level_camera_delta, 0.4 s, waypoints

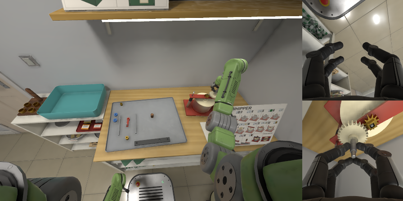R 482 536 547, 22 93 30, -81 0 58, 9, tips 19 -11 146, 18 14 147, -18 7 145, -18 -6 145. L -262 1072 3, -23 97 -11, -45 -21 -87, 40, tips 18 28 147, 18 -28 147, -18 -28 147, -18 28 147. Base. Camera 1618, 0 77 64, 100 0 0

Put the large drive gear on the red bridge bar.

R500504500499499499491t500507497i500490496m500497498r500503498 L500500500500500500499i500500500m500500500r500501500 B500500500
